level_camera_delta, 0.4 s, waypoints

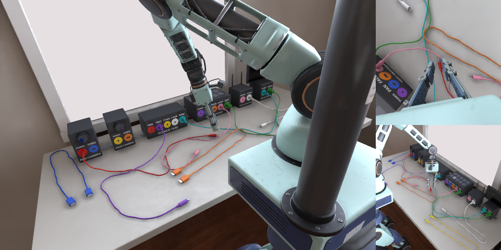R 67 461 790, 27 96 -1, -4 0 -100, 26. Base. Camera 1303, -5 50 87, 100 10 0

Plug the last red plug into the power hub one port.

R497503501500500500495 B499500500
